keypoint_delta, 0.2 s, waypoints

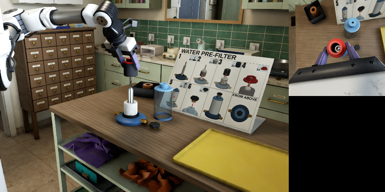R -51 202 961, 32 83 46, 82 0 -57, 54. Camera 1314, 0 32 95, 100 -1 0

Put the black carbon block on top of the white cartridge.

R498520505509500494493500505
